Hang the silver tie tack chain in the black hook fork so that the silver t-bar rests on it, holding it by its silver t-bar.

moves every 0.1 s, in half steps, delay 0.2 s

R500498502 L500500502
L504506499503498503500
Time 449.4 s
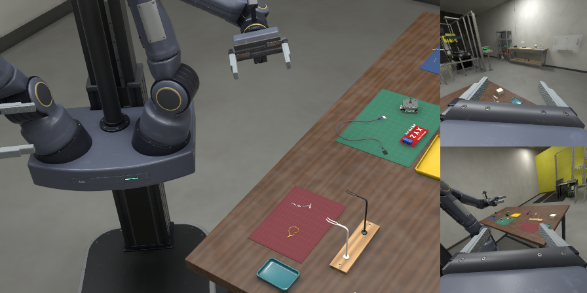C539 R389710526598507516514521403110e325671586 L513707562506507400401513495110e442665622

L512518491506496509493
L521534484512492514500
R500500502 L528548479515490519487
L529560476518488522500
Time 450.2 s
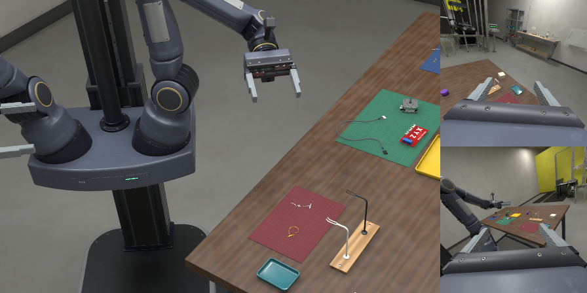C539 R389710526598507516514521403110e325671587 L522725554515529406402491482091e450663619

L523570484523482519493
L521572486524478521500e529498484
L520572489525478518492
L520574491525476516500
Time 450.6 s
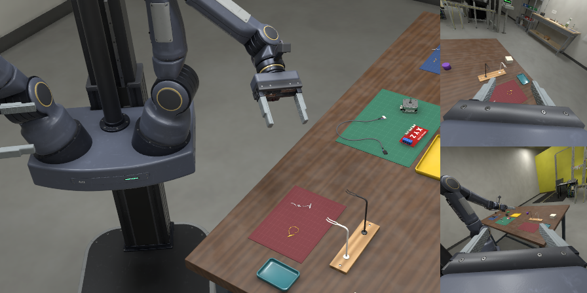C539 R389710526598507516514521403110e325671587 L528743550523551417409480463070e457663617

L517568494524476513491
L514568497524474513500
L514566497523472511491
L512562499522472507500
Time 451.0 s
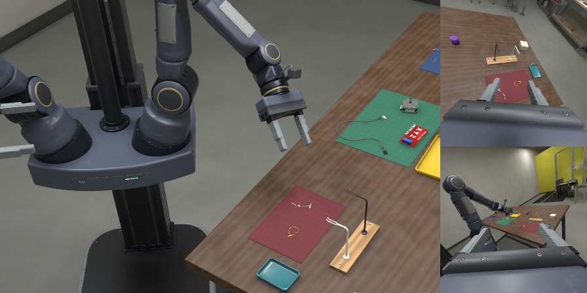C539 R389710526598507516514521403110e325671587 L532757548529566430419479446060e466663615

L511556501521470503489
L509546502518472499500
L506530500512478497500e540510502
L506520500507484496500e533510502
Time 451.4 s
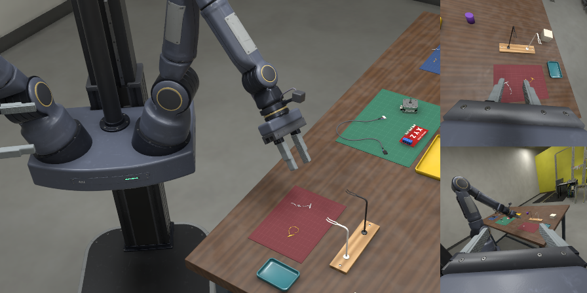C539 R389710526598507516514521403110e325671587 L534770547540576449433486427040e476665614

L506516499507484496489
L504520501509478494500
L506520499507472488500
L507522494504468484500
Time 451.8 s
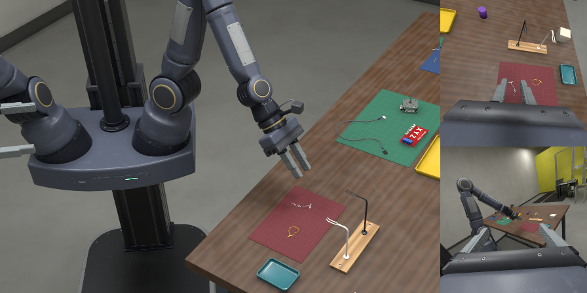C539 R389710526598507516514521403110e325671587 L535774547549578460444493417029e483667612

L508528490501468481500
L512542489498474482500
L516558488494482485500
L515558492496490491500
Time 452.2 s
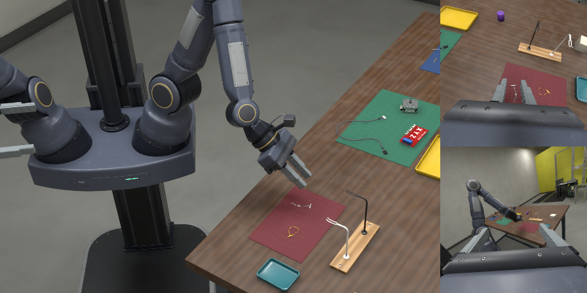C539 R389710526598507516514521403110e325671587 L537781544565571474463500407029e497674602

L509542496
L506524500500498498500
L502512501
L500504502
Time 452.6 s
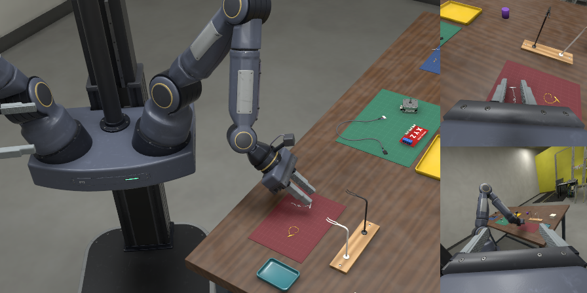C539 R390710526598507516514521403110e325671587 L540791543570568476468500405029e507682593

hold
L499500502
hold
hold
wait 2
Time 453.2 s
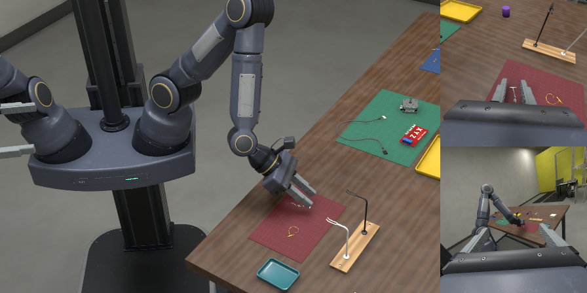C539 R390710526598507516514521403110e325671587 L540792543570568476468500405029e508683592

hold
L499496504
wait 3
L502506500500498500500
L506514499500496500500
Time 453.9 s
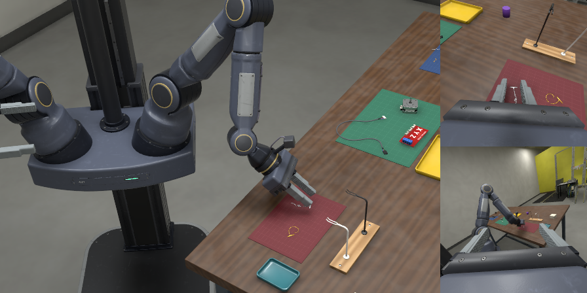C539 R390710526598507516514521403110e325671587 L540792543570568476468500405029e507683593

L506514499500494500500
L502510501500494500500
L500508502
L499508502
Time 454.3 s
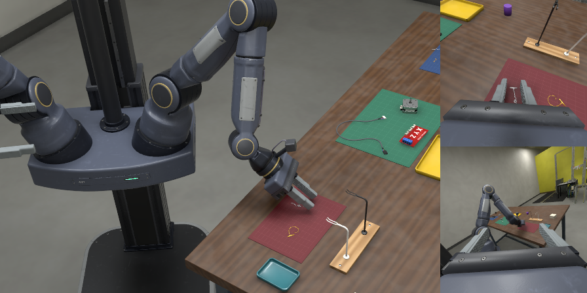C539 R390710526598507516514521403110e325671587 L541795543570568479471500404029e510686590

L499506502
L499504502
hold
hold
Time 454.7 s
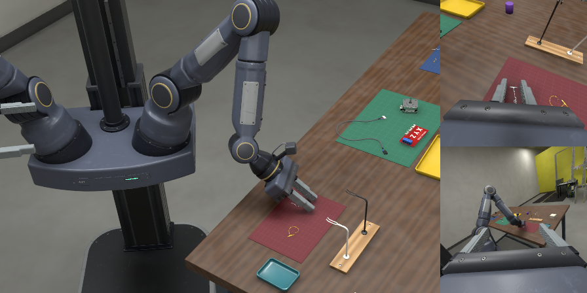C539 R390710526598507516514521403110e325671587 L541796543571567479472500404029e511687589

L500502502500500500485
hold
hold
L500502502500500502500
hold
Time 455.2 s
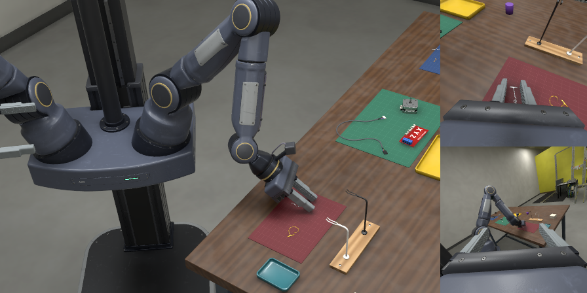C539 R389710526598507516514521403110e325671587 L541796543571567479472500404017e511687589

hold
L500490502
L500476502
L500456500500504500500
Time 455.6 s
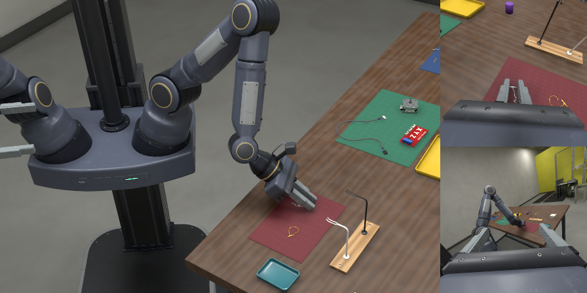C539 R389710526598507516514521403110e325672587 L541796543571568479472500404017e510686590

L501442496500508498500
L504430491500510498500
L511420485498512499500
L519418477498516499500
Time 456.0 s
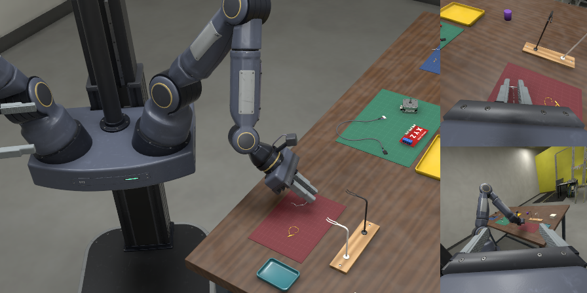C539 R390710526598507516514521403110e325671587 L541786542570567476468500405017e502678597

L525424469500518498500
L535438460500522498500
L542456454497522497500
L543472456497520497500
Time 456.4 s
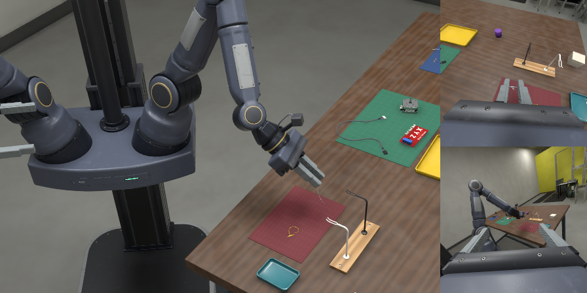C539 R389710526598507516514521403110e325671587 L546769536567566467456500410017e493671605

L536486462500518498500
L527496477500514498500
L519500487498510499500
L509498494
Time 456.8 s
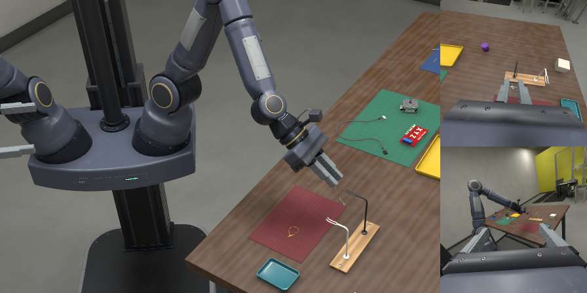C539 R390710526598507516514521403110e325671587 L555765526563565457443500418017e495673604

hold
hold
hold
hold
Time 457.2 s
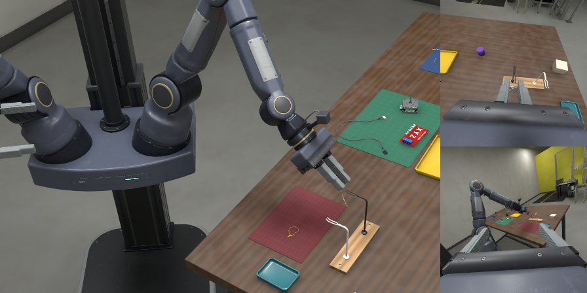C539 R390710526598507516514521403110e325671587 L557765525562564455441500419017e496673603

hold
hold
hold
hold
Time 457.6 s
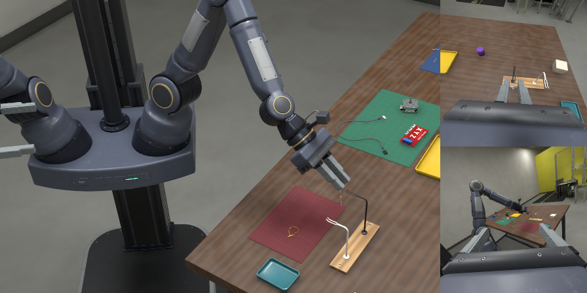C539 R390710526598507516514521403110e325671587 L556765525562564455441500419017e496673603

hold
hold
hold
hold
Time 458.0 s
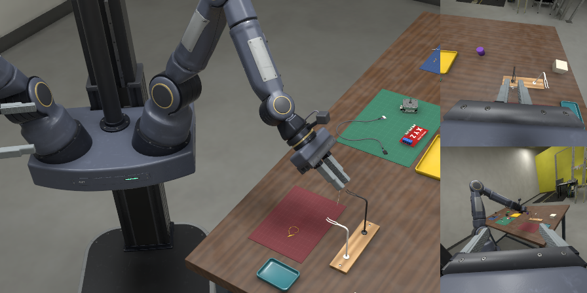C539 R390710526598507516514521403110e325671587 L556765525562564455441500419017e496673603

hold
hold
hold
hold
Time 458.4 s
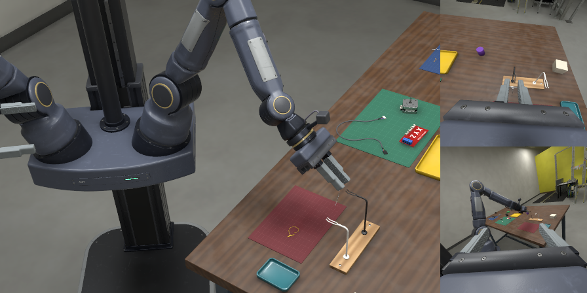C539 R390710526598507516514521403110e325671587 L556765525562564455441500419017e496673603

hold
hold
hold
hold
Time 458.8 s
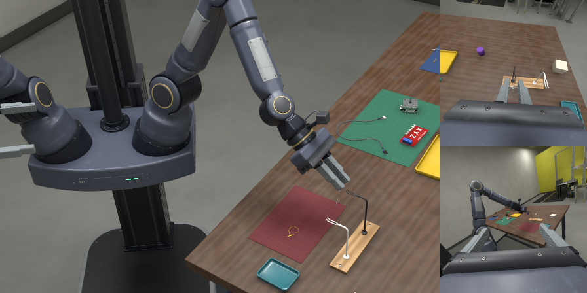C539 R390710526598507516514521403110e325671587 L556765525562564455441500419017e496673603

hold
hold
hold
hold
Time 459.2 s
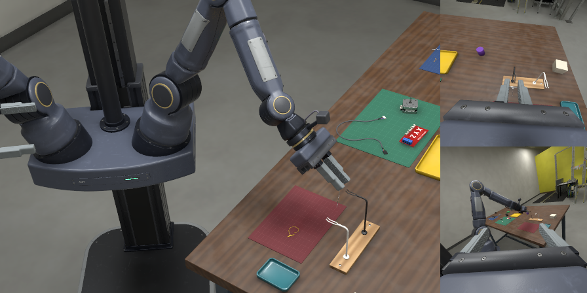C539 R390710526598507516514521403110e325671587 L556765525562564455441500419017e496673603

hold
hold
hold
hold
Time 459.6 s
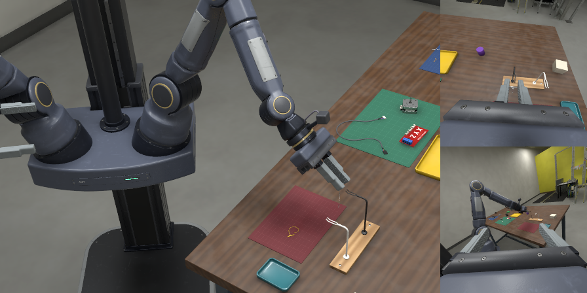C539 R390710526598507516514521403110e325671587 L556765525562564455441500419017e496673603

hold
L503498497
L509498494502502500500
L512498491
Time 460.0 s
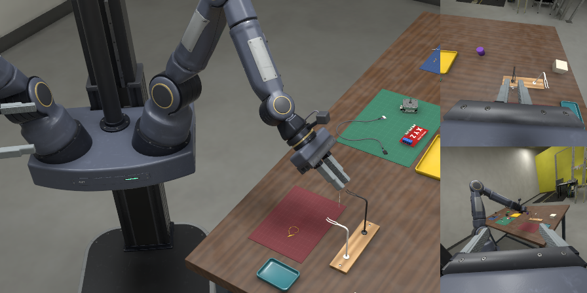C539 R390710526598507516514521403110e325671587 L557765525562564455441500419017e496673603

L514498490
L515500492
L515502492
L511504493
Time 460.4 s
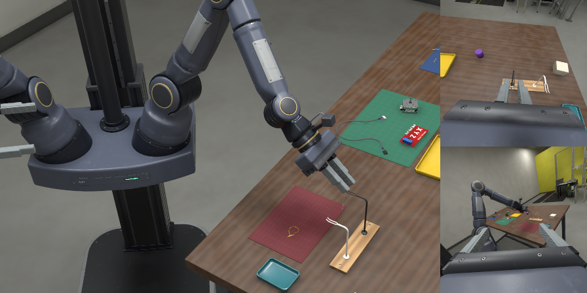C539 R390710526598507516514521403110e325671587 L560765522561565455440500420017e498675601

L507506496
L504508499
L502510501
hold
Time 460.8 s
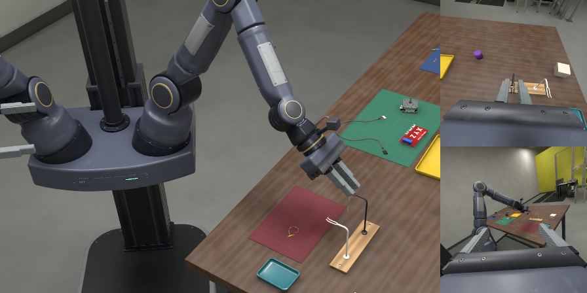C539 R390710526598507516514521403110e325671587 L562767521561565455440500420017e500676600

hold
hold
hold
L499502502
L499502502500500500517
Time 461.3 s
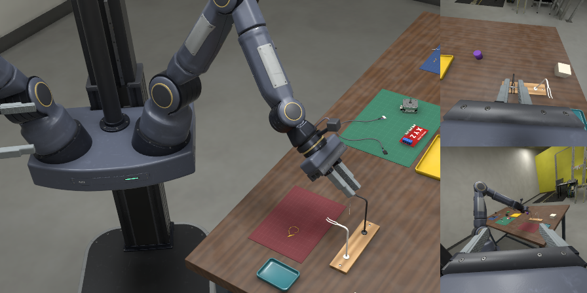C539 R389710526598507516514521403110e325671587 L562767521562564455440500420017e500676600

hold
hold
hold
L500500502
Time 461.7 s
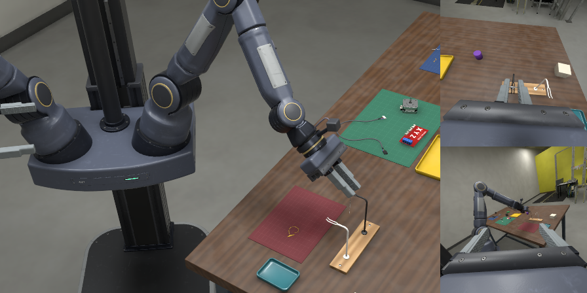C539 R390710526598507516514521403110e325672587 L562767521562564455440500420027e500676600

hold
L497494503500500500512
L488486509
L478476518500500500526
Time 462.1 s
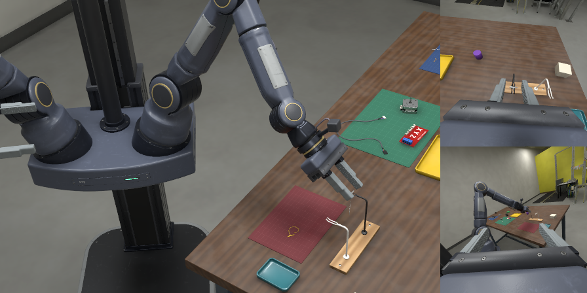C539 R390710526598507516514521403110e325671587 L562766521562564455440501420046e500676600

L464460530
L453446536500500500538
L446440540
L448444538500500500524
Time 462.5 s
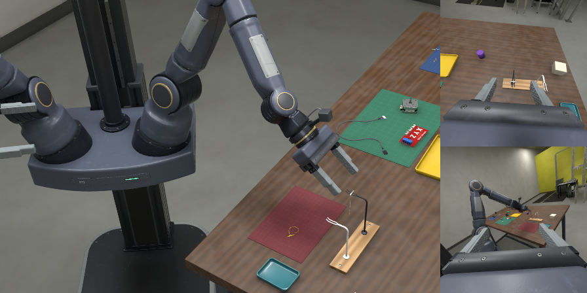C539 R390710526598507516514521403110e325671587 L555759526562564455440501420086e491671606

L460456529
L472470521
L486484512
hold
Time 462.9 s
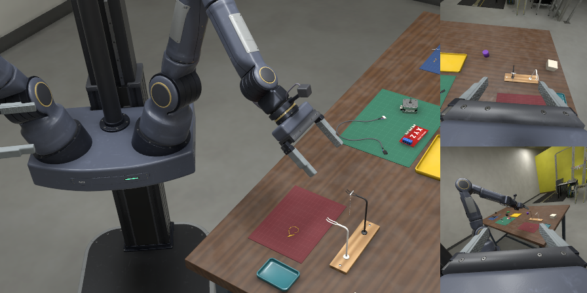C539 R389710526598507516514521403110e325672587 L546749533562564455440501420110e480666616

hold
hold
hold
hold
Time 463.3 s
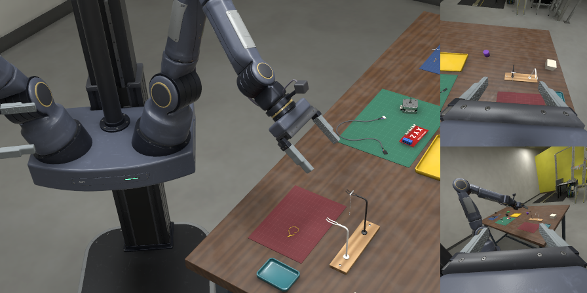C539 R390710526598507516514521403110e325672587 L545748533562564455440501420110e479666616

hold
hold
hold
hold
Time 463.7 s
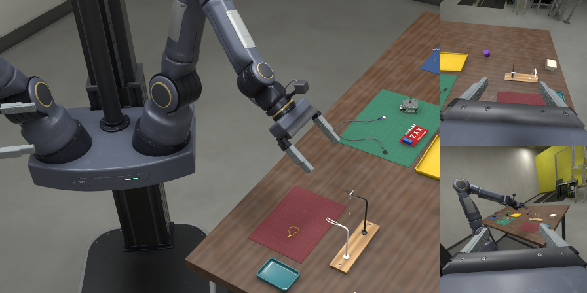C539 R389710526598507516514521403110e325671587 L545748533562564455440501420110e479666616

hold
hold
hold
hold
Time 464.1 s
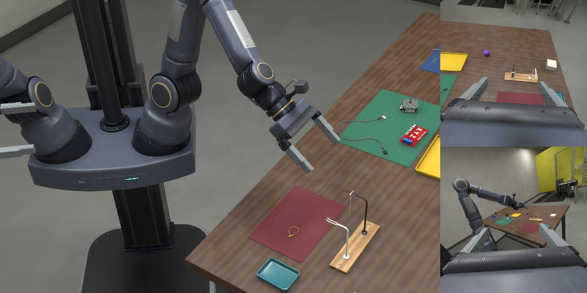C539 R389710526598507516514521403110e325671587 L545749533562564455440501420110e479666616

hold
hold
hold
hold
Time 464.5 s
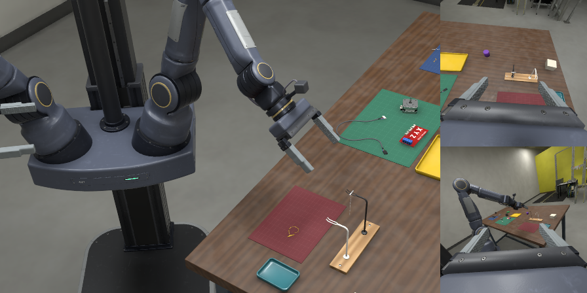C539 R389710526598507516514521403110e325671587 L545749533562564455440501420110e479666616

hold
hold
hold
hold
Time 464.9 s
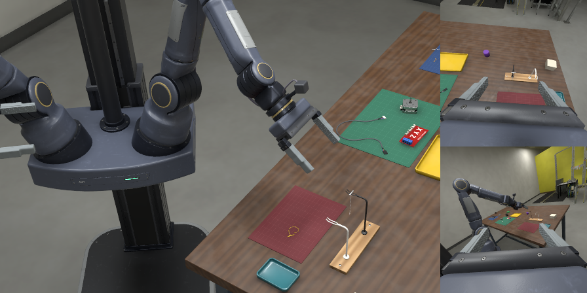C539 R389710526598507516514521403110e325671587 L545749533562564455440501420110e479666616

hold
hold
hold
hold
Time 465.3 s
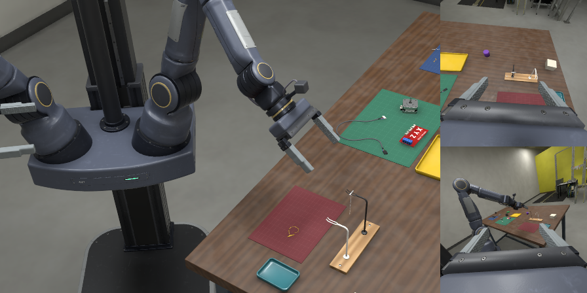C539 R389710526598507516514521403110e325671587 L545749533562564455440501420110e479666616

hold
hold
hold
hold
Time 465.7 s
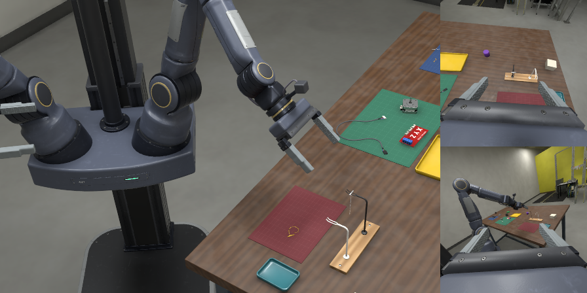C539 R389710526598507516514521403110e325671587 L545749533562564455440501420110e479666616

done
